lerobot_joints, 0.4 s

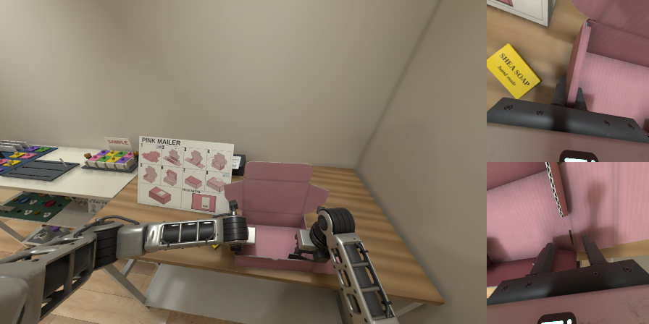R joints 14 1 -18 99 10 -106 12, 416 -114 35, 7 9 -99, 17 -98 -7, 55. L joints 41 31 -76 104 22 -82 80, 431 112 20, 42 7 -90, 16 -99 0, 9. Torso joints 482. Base. Camera 123 21 573, 80 20 -57, 24 -97 0
{"right_j1.pos": 14.5, "right_j2.pos": 1.5, "right_j3.pos": -18.3, "right_j4.pos": 98.6, "right_j5.pos": 9.7, "right_j6.pos": -106.2, "right_j7.pos": 11.6, "right_grip.pos": 50, "left_j1.pos": 40.8, "left_j2.pos": 30.9, "left_j3.pos": -75.8, "left_j4.pos": 103.5, "left_j5.pos": 21.9, "left_j6.pos": -82.0, "left_j7.pos": 80.3, "left_grip.pos": 8, "t1.pos": 482.4, "forward.pos": 0.0, "left.pos": 0.0, "turn_left.pos": 0.0}

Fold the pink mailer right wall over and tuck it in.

{"right_j1.pos": 20.2, "right_j2.pos": 8.4, "right_j3.pos": -10.7, "right_j4.pos": 91.7, "right_j5.pos": 16.4, "right_j6.pos": -102.2, "right_j7.pos": 3.2, "right_grip.pos": 50, "left_j1.pos": 39.4, "left_j2.pos": 30.4, "left_j3.pos": -77.2, "left_j4.pos": 101.5, "left_j5.pos": 18.6, "left_j6.pos": -79.9, "left_j7.pos": 82.0, "left_grip.pos": 0, "t1.pos": 481.3, "forward.pos": -0.1, "left.pos": 0.0, "turn_left.pos": 0.0}
